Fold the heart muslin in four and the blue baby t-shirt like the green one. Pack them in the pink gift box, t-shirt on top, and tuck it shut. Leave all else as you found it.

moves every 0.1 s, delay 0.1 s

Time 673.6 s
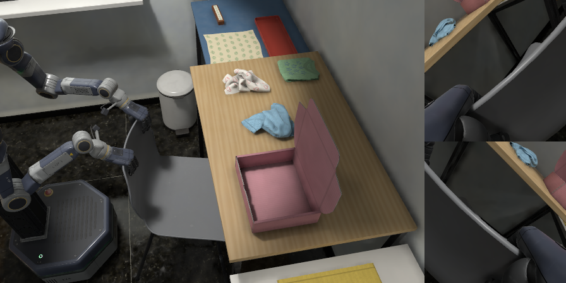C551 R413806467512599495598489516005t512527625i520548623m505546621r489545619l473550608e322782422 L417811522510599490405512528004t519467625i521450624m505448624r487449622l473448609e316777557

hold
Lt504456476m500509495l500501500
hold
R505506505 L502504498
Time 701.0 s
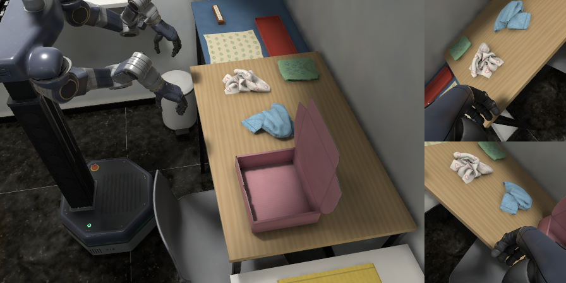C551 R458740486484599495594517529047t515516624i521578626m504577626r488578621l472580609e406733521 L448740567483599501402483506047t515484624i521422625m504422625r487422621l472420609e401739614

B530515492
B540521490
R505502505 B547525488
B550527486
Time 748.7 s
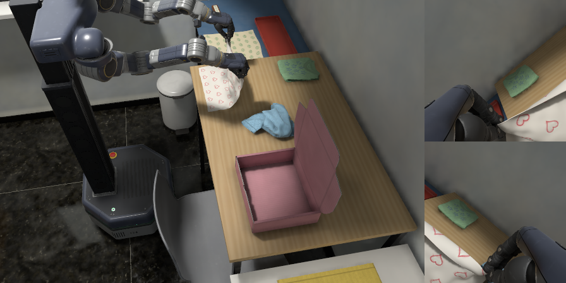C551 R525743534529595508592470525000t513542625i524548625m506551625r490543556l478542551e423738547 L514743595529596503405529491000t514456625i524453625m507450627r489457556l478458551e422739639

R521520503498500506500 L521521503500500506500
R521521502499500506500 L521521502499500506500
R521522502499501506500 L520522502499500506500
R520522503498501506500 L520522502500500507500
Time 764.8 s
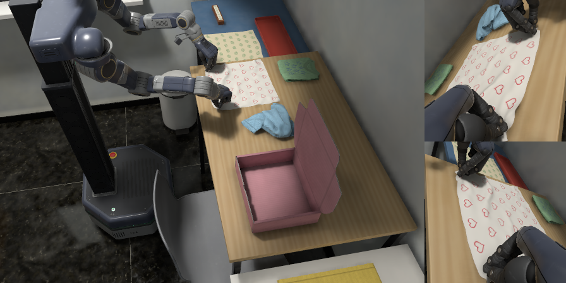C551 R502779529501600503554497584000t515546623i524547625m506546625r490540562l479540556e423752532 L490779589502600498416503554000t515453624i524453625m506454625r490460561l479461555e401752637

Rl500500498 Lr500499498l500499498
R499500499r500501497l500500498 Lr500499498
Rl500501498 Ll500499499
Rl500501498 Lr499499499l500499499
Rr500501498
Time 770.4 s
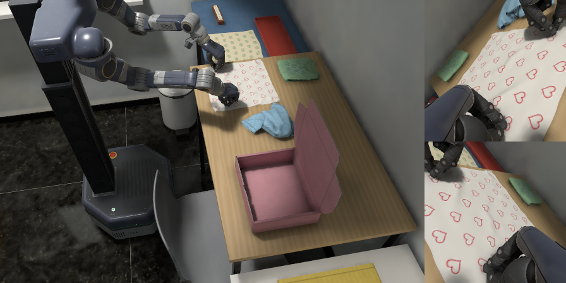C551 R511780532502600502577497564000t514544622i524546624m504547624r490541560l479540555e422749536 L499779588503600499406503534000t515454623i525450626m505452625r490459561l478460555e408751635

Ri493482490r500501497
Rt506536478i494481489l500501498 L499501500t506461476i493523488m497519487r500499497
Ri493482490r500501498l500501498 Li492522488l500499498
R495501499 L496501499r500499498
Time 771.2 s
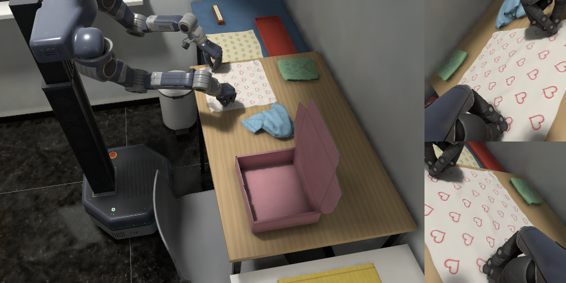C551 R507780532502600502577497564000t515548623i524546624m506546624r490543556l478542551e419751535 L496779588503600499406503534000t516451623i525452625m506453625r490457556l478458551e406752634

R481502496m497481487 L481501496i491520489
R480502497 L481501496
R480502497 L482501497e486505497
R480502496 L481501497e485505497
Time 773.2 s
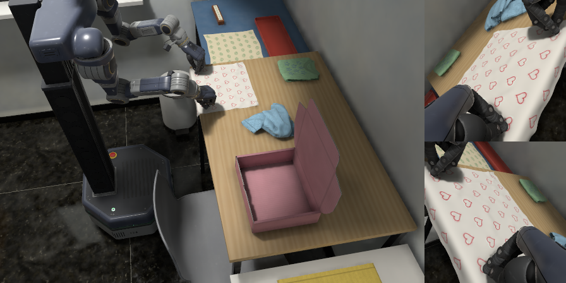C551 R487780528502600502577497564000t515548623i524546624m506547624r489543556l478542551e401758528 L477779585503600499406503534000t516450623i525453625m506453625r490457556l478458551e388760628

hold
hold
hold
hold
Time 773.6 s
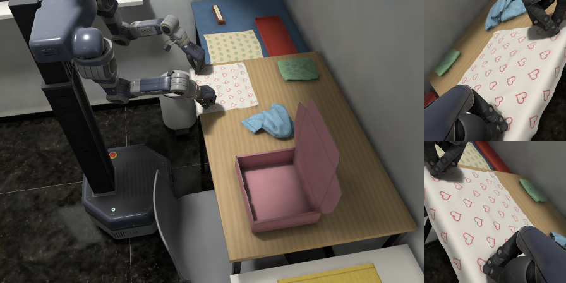C551 R487780528502600502577497564000t515548623i524546624m506546624r489543556l478542551e401758528 L477779585503600499406503534000t516450623i525453625m506453625r490457556l478458551e388760628

hold
hold
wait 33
Le497506489
Le494512474
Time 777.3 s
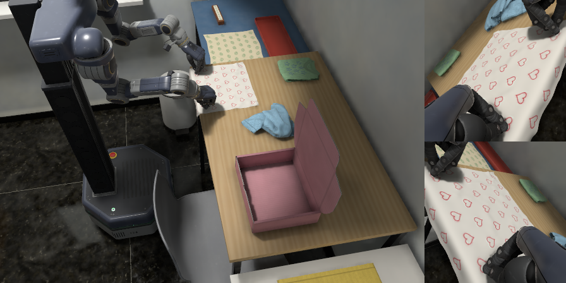C551 R487780528502600502577497564000t515548623i524546624m506546624r489543556l478542551e401758528 L477779585503600499406503534000t516450623i525453625m506453625r490457556l478458551e388760628

Le494514466
Le495512466
Le496509469
Le497506473
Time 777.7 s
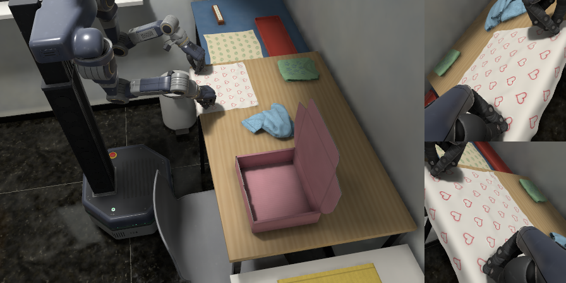C551 R487780528502600502577497564000t515548623i524546624m506547624r489543556l478542551e401758528 L477779585503600499406503534000t516450623i525453625m506453625r490457556l478458551e386765615

Le498504477
Le499503481
Le499503485
Le499502487
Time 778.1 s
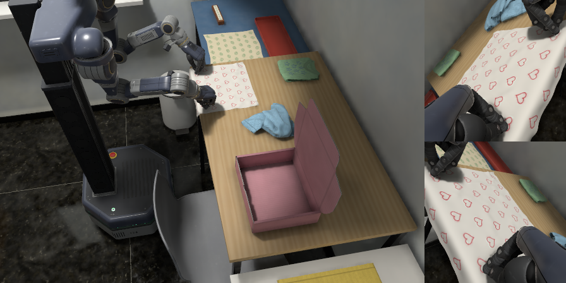C551 R487780528502600502577497564000t515548623i524546624m506546624r489543556l478542551e401758528 L477779585503600499406503534000t516450623i525453625m506453625r490457556l478458551e386767605

hold
Le500501490
hold
Le500501491
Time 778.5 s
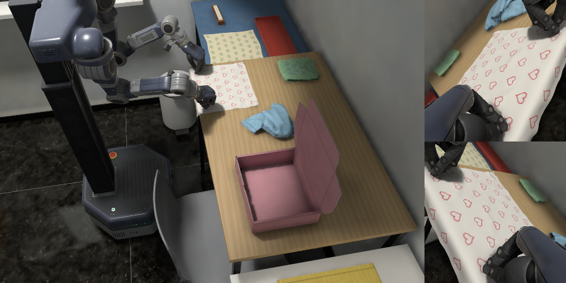C551 R487780528502600502577497564000t515548623i524546624m506547624r489543556l478542551e401758528 L477779585503600499406503534000t516450623i525453625m506453625r490457556l478458551e386767601

Re499505491
Re498511477
Re498515468
Re499514466
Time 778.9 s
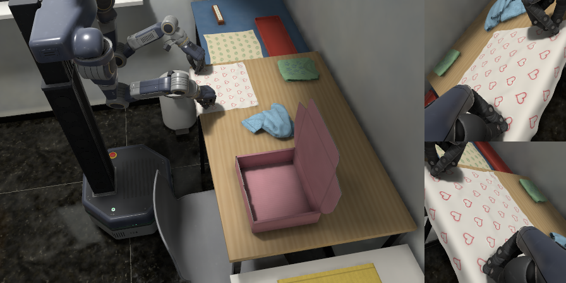C551 R487780528502600502577497564000t515548623i524546624m506546624r489543556l478542551e401760524 L477779585503600499406503534000t516450623i525453625m506453625r490457556l478458551e386767599

Re500512467
Re501509469
Re502507473
R499501499e502505476
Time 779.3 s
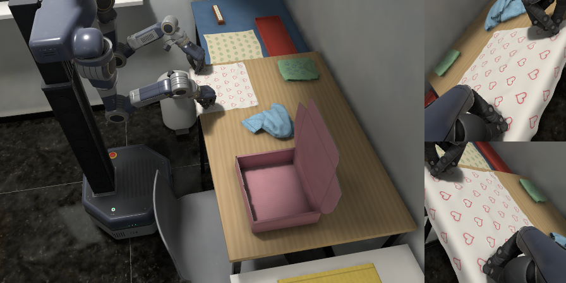C551 R487780528502600502577497564000t515548623i524546624m506547624r489543556l478542551e401765510 L477779585503600499406503534000t516450623i525453625m506453625r490457556l478458551e386767599

R497496497501501498500t504527484i495489494m498488491r500500501e498505474 L497496501499498498500t504471484i494513494m498513491r500500501l501501501
R495490495503504496500t501500497i499506500m500510500r501497503l501498503e493504470 L495489501498496495500t501500498i499495500m500490500r500503503l501502503
R492486493505506492500t500473502i501528502m501526501r501497506l501499505 L491485501498494491500t499526502i500474502m501475502r500503506l501501505
R490485492506507489500t499465503i499530501m500527502r500499505l501498507 L489485500497493488500t499534502i500469501m501473501r500501505l501502507
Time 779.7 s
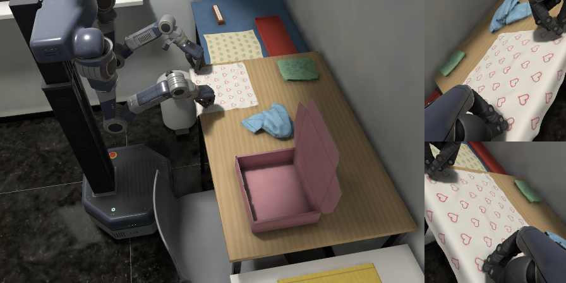C551 R487777527506600505579492561000t516549621i525551625m506552624r490541558l479541553e400767499 L476776585508600498405508530000t516451623i525449626m506449624r490459558l478460553e383768597

R489488493507506487500t499468503m500523501r500500504 L487490499497494486500i501476499m500480500r500500504
R489494495508506487500i499511499m500512500r500500502l500499503 L487495499498494485500t500518499i498487498m499487499r500500502
R487499496507506487500r500500502 L487498499498494485500t500507499i498496499r500500502
R487501498507505487500r500500502l500500501 L488500499498495485500m500495500r500500502
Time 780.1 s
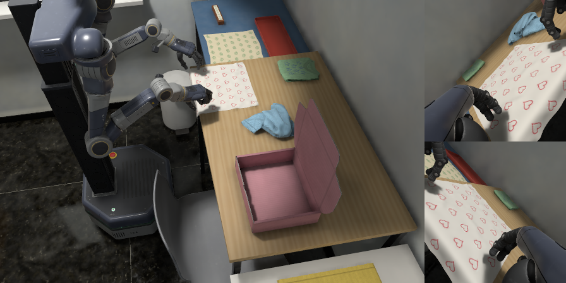C551 R483773524526596513581471551049t515515624i524579626m507579626r490540563l479539559e392762465 L472773584529596496406529520048t515485625i525421626m506423625r490460563l479461559e367765585

R487501499507505487500r500500502 L488501499498495485500r500500502
R487501498507505486500r500500502 L487502499498495485500
R487501498507505486500 L487502499498495485500r500500501
R487502499507505486500 L487502498498495485500
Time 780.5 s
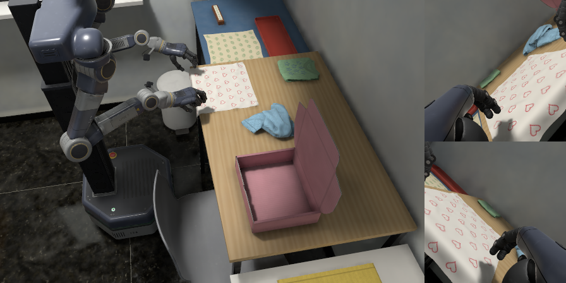C551 R478773523546587520577450541052t515513624i524580625m507580626r490540566l479539560e377752454 L467773584550587496414550512052t515487624i524420626m506420625r490460565l479461559e348755574

R487502500506504486500 L487502499498495485500
R487503500506504487500 L488503500498494485500
R488504500506505487500 L489503500498494485500
R490504499506505486500 L490504500499494485500e494494555
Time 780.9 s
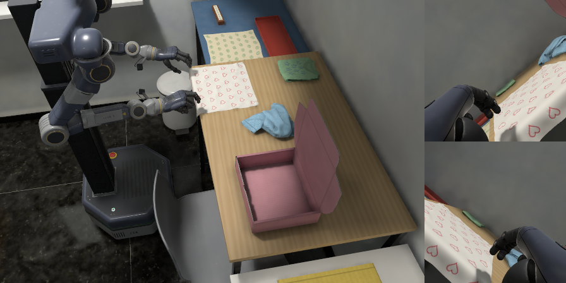C551 R473774523563574524567432530052t515513624i524580625m507580626r490540566l479539560e356746467 L462774583568574499427568504052t515487624i524420626m506419625r490460566l479461559e333747586

R492505499506505486500 L492505499499495485500e502498541
R494507499506504486500 L494506498499495485500e508503528
R496509499506504486500 L496509498500495485500
R498512499505505486500 L498511498500495484500
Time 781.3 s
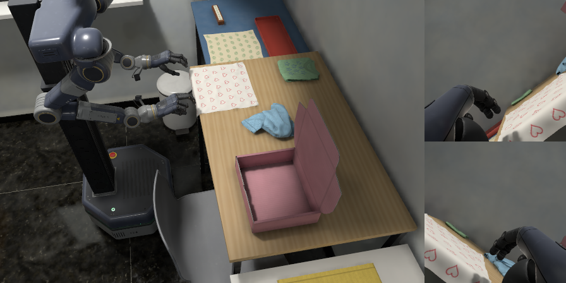C551 R470776523579556525553417519052t515513624i524580625m507580626r490540566l479539560e347742489 L459776583582557504443582498052t515487624i524420626m506419625r490460566l479461559e332746606

R501514499504505485500 L501513499501495484500
R503516500504505485500 L503516499501494485500
R504517501504505485500 L504518499501494485500
R504518501504505486500 L504518500501495485500
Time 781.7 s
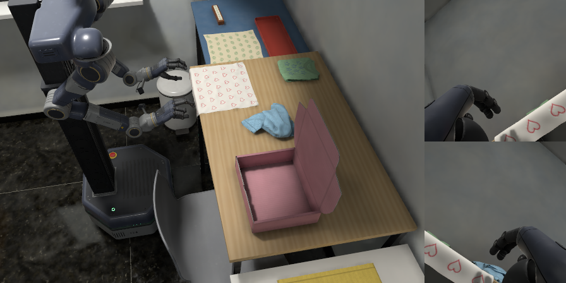C551 R471782523591536521535407509052t515513624i524580625m507580626r490540566l479539560e351747498 L460781583593536512464593496052t515487624i524420626m506419625r490460566l479461559e340753608

R503515500503504489500 L503514500501496488500
R502510500501503492500 L502509500501497493500
L501504500501499497500
R500501500501500499500
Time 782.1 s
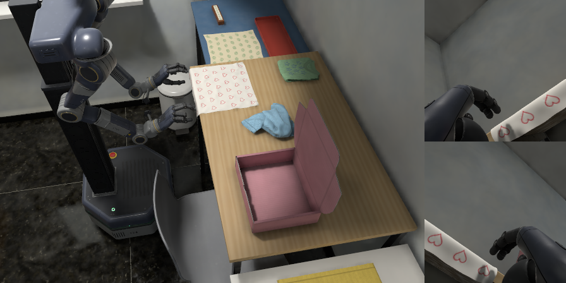C551 R473787523596521517521402504052t515513624i524580625m507580626r490540566l479539560e361754501 L462786583596521517479598496052t515487624i524420626m506419625r490460566l479461559e350759604

R499500500 L499500500500500500500
hold
hold
R508500501 L508500501
R520501503 L520501502
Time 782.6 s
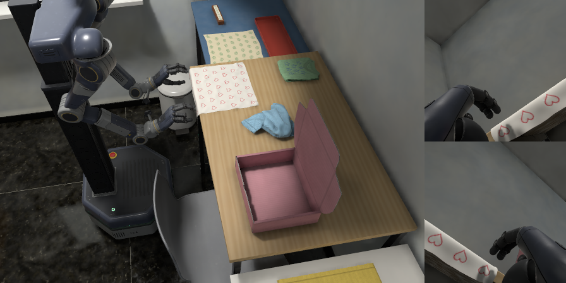C551 R472787523596521517520402503052t515513624i524580625m507580626r490540566l479539560e361755501 L462786583596521517479598496052t515487624i524420626m506419625r490460566l479461559e351759604

R526500504 L526501503
R524499504 L525499503
R516496502 L516496502
R506493500 L506492501
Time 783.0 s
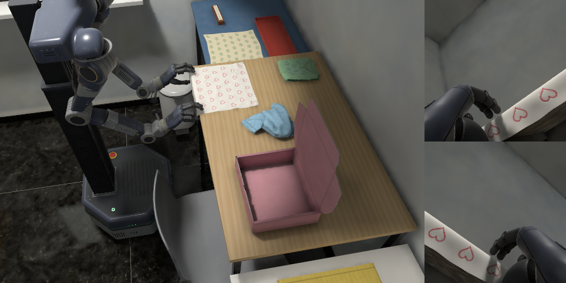C551 R482787525596521517520402503052t515513624i524580625m507580626r490540566l479539560e368759501 L471787584596521517479598497052t515487624i524420626m506419625r490460566l479461559e357762602

R497492499 L496492500
R490494499 L490494499
R488495499 L489495498
R490494498 L490494498
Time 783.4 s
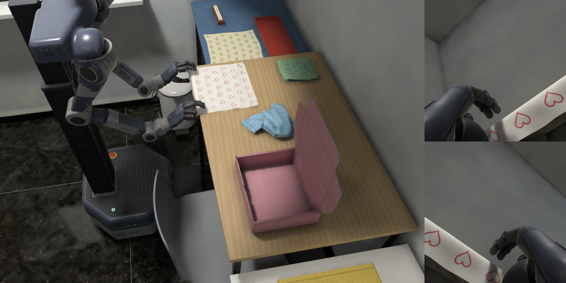C551 R482784525596521517521402503052t515513624i524580625m507580626r490540566l479539560e367758501 L471784585596521517479598496052t515487624i524420626m506419625r490460566l479461559e355762602

R492493498 L491493498
R493492499 L493491498
R494490499 L495490499
R495490499 L496489499
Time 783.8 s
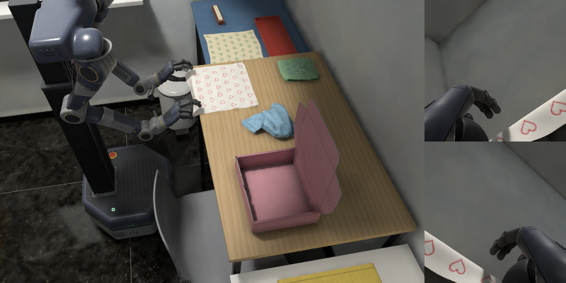C551 R479781524596521517521402503052t515513624i524580625m507580626r490540566l479539560e362755501 L468781584596521517479598496052t515487624i524420626m506419625r490460566l479461559e352760603

R497493499 L497493499
hold
R500499500 L500499500
hold
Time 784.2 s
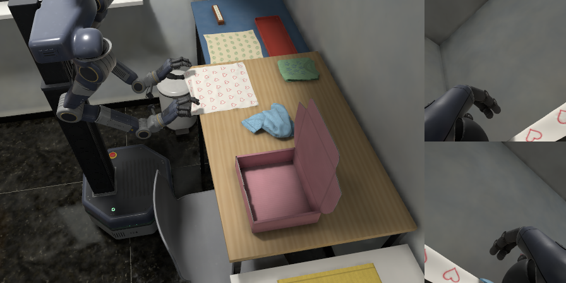C551 R477778524596521517521402503052t515513624i524580625m507580626r490540566l479539560e360754501 L467778584596521517479598496052t515487624i524420626m506419625r490460566l479461559e350759604

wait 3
L500500500
hold
hold
Rt500502500i500498500m500498500 L499500500t500498500i500502500m500501500
Rt500505500i500495500m500494500 Lt500495500i500505500m500505500
Lt500495500i500505500
Rt500505500i500495500m500494500 Lt500495500i500506500m500505500
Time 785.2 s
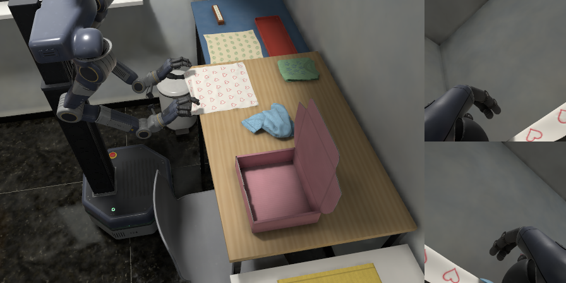C551 R477778524596521517521402503048t515515624i524578625m507578626r490540566l479539560e360754501 L467778584596521517479598496048t515485624i524422626m506421625r490460566l479461559e350759604

Rt500504500i500495500m500494500 Lt500496500i500506500m500505500
Ri500495500m500494500 Lt500496500i500506500m500505500
Rt500503500i500495500m500494500 Lt500496500i500506500m500505500
Rt500504500i500495500m500494500 Lt500496500i500506500m500505500
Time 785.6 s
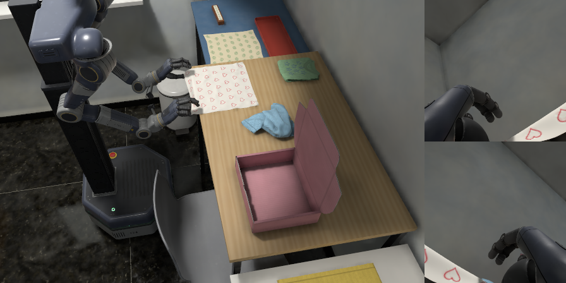C551 R477778524596521517520402503035t515520624i524571625m507570626r490540566l479539560e360754501 L467778584596521517479598496036t515479624i524430626m506428625r490460566l479461559e350759604

Rt500504500i500495500m500494500 Lt500496500i500506500m500504500
Rt500504500i500495500m500494500 Lt500496500i500506500m500505500
Rt500504500i500495500m500494500 Lt500496500i500506500m500504500
Rt500504500i500495500m500494500 Lt500495500i500506500m500505500
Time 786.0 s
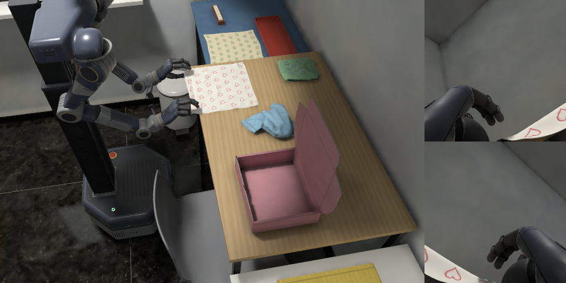C551 R477778524596521517520402503024t515525624i524565625m507563626r490540566l479539560e360754501 L467778584596521517479598496025t515475624i524437626m506433625r490460566l479461559e350759604

Rt500504500i500495500m500494500 Lt500495500i500506500m500505500
Rt500504500i500494500m500494499 Lt500495500i500507499m500505500
Rt500505500i500494500m500494499 Lt499495500i500507499m500505500
Rt500505500i500494500m500494500 Lt499495500i500506500m500505500
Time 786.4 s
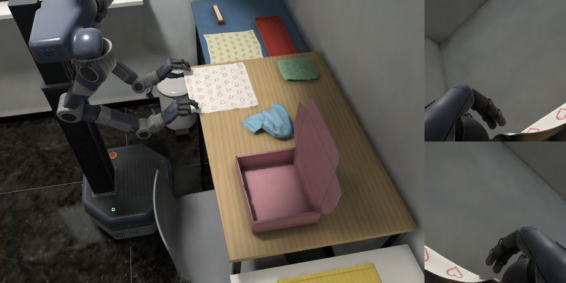C551 R477778524596521517521402503013t515529624i524559626m507555626r490540566l479539560e360754501 L467778584596521517479598496012t516469624i524445626m506440625r490460566l479461559e350759604

Rt500505500i500494500m500495500 Lt500495500i500505500m500505500
Rt500505500i499494499m500495500 Lt500495500i500505499m500505500
Rt500505500i499494499 Lt500495500m500505500
Rt500505500i500495499 Lt500494500m500505500
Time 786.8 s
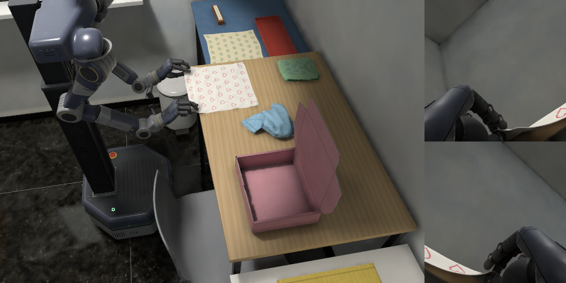C551 R477778524596521517521402503000t515535624i524551626m507549625r490540566l479539560e360754501 L467778584596521517479598496000t515463625i524451625m506446625r490460566l479461559e350759604

Rt500506499 Lt500493500m500505500
Rt500508499 Lt501492499m500505499
Ri499498499m499497499 Li499503499m500503499
Rt502521492i496491496m498489494r500500498l500500499 Lt503476491i496510496m499511494r500500498l500500499
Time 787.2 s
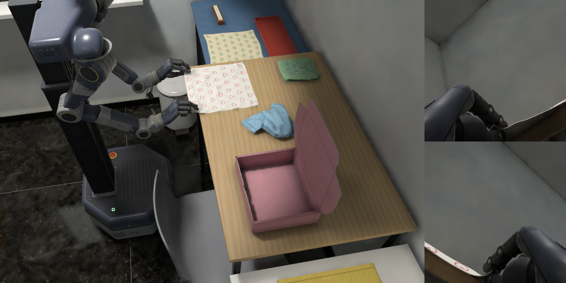C551 R477778524596521517521402503000t515536625i525548625m507549626r490540566l479539560e360754501 L467778584596521517479598496000t514461626i525452625m507449627r490460566l479461559e350759604

Rt505536482i493484492m497482488r500500497l500500497 Lt505462480i493517492m498518489r500500497l500500497
Rt507544474i492480489m496477484l501500497 Lt507454472i491521489m496522485
Rr500500497 Lr500500497l501499497
Rt506541475r500500497l501501498 L500500500t508458474r500500497
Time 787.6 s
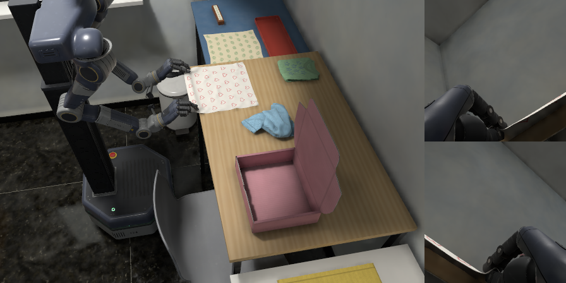C551 R477778524596521518521402503000t515540624i525547625m506548626r490540563l479539557e360754501 L467778584596521517479598496000t513458625i524454624m506450626r490460563l479461557e350759604

R499501499l501500498 L500501500l501499498
R499502499r500500497l500500498 L499502500r500500497l500500498
Rl500500498 Ll500500498
R500501500r500500497l500500498 L499501500r500499497l500500498
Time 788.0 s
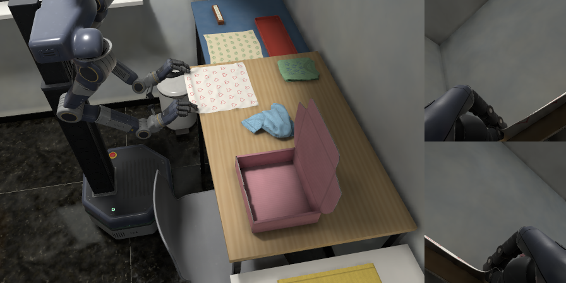C551 R477779524596521518521402503000t515541624i524547625m507548626r491540560l479540555e360754501 L467779584596521517479598496000t513458625i524454624m507450626r490460560l479460554e350759604

R500502500l500501498 L499501500l500499498
R499502499r499501498l500501498 L499502500
R499501499 Lr499499499l500499499
R499501499l500501499 L500501500l500499499
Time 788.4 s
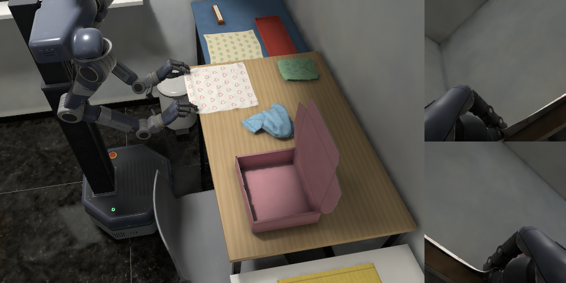C551 R477779524596521517520402503000t515541624i524547625m507548626r490540558l479541552e361754501 L466779584596521517479598496000t513458625i524454624m507450626r490459557l479459552e350759604

Rr500502499 L500501500r500499499
R500502500 L499502500r500499499
R500502500 Lr500498499
R499502499r500501499 L499501500
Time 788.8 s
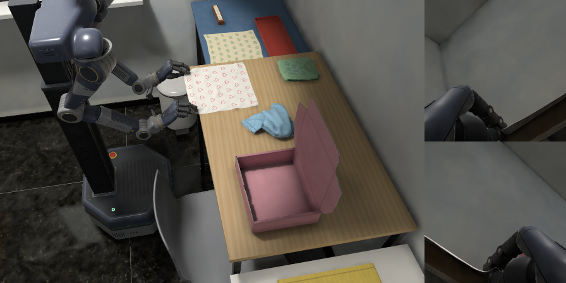C551 R477780524596521518520402503000t515541624i524547625m507548626r490542556l478541551e361754501 L466780584596521517479598496000t513458625i524454624m507450626r490458556l478458551e350759603

L499502500
R499501500
R499501500 L499501500
R499502499 L499502500
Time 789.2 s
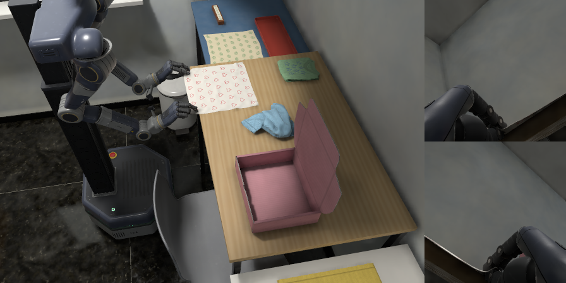C551 R477781524596521518521402503000t515541624i524547625m507548626r490543556l478542551e361754501 L466781584596521517479598496000t513458625i524454624m507450626r490457556l478458551e351759603

hold
R500501500
L500500500
hold
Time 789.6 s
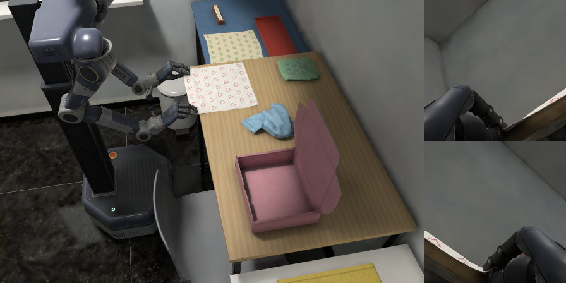C551 R477781524596521517520402503000t515541624i524547625m507548626r490543556l478542551e361755501 L466781584596521517479598496000t513458625i524454624m507450626r490457556l478458551e351759603

hold
R504495500499499503500 L503496501500501503500
R508490501498497506500 L507491502500504506500e494495507
R512486502498496509500 L511487503499506509500
R515483503498496511500 L514484503499507510500
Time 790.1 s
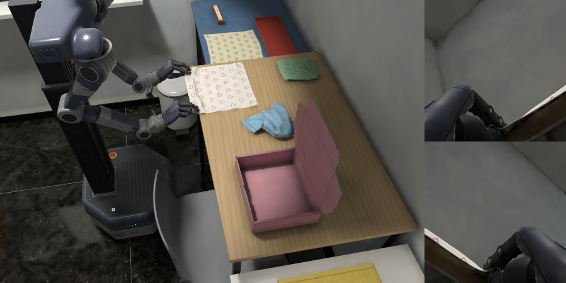C551 R478780524595525519525403505000t515540624i524547625m507548626r490543556l478542551e360754500 L468780584596525515475597497000t513458625i524454624m507450626r490457556l478458551e349758605

R520480504497496512500 L518482504499507511500
R519483503497496513500 L517484504500507512500
R517483502497496513500 L516483503500506513500
R516483502497496512500 L516483502500505513500
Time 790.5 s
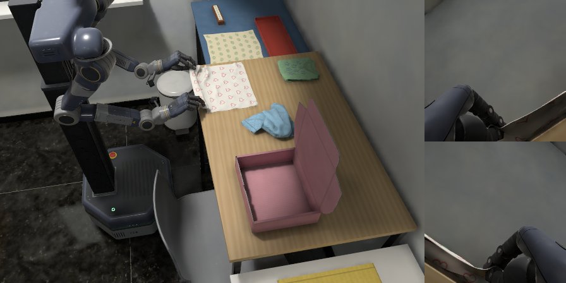C551 R485773526587543523541410511000t516541624i524547625m506548626r490543556l478542551e359753496 L474774585591541504459591499000t513457624i524454624m507450626r490457556l478458551e346756606

R516483502497497512500 L516483503500505513500
R517485502496498513500 L517485503500505513500
R519486502496499513500 L518486502500504513500
R520487502496499513500 L519486501501504513500
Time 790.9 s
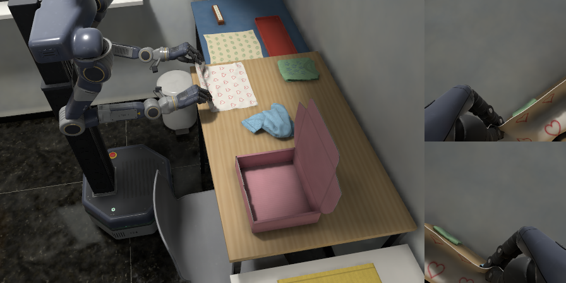C551 R492767527576560524557420519000t516541624i524547625m506548626r490543556l478542551e366758485 L481767587581558498442581502000t513457624i524454624m507450626r490457556l478458551e348758600

R519489502496499513500 L519487502501504513500e533514471
R518491504496499513500 L519490503501503514500e538514490
R518493505496499513500 L519493504501501514500
R519494505496499513500 L520494505501500514500
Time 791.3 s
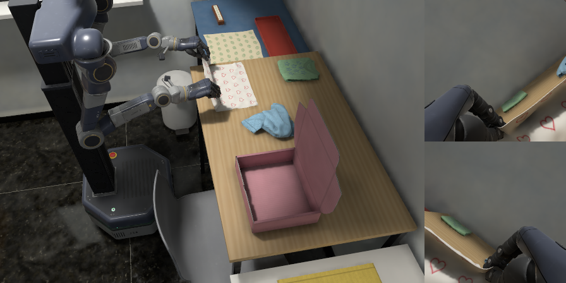C551 R501762528563575522571433524000t516541624i524547625m507548626r490543556l478542551e383764478 L490762587568573494427568506000t513457624i524454624m507450626r490457556l478458551e362764589

R519496504495500513500 L520496504501500514500
R519498503495500513500 L520497503502500514500
R519500503496501513500 L520499502502500514500
R519501503496501513500 L520501502501499514500
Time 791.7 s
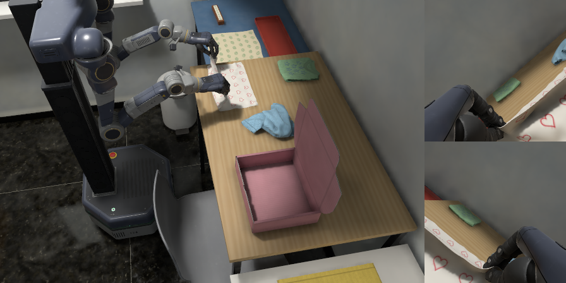C551 R509761531547587516582450528000t516542624i524548625m507548626r490543556l478542551e400768491 L498761590551586496414551507000t513457624i524454624m507449626r490457556l478458551e382768595

R520503503496501512500t505539476 L520503503501498514500
R520506503496501512500 L520505503501498514500
R520508503496502513500 L520508502501498513500
R520509503496502513500 L520510503501497513500
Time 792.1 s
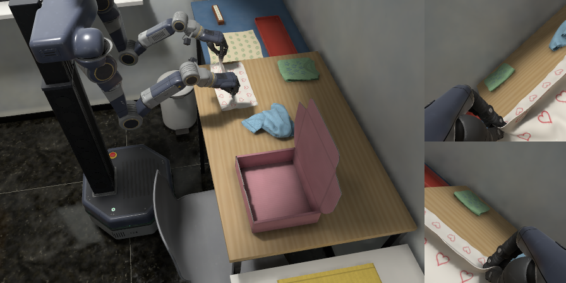C551 R518763532530595511590468530000t516542624i524548625m506548626r490543556l478542551e416765503 L507763591532595498405532505000t514456624i524453625m507449626r490457556l478458551e401765601

R520510503496502512500 L520510503501497513500
R519511503496502512500m497480486 L520511503501497513500
R518512503496502513500 L519512502501497514500
R517513503497502513500 L517513502501497514500
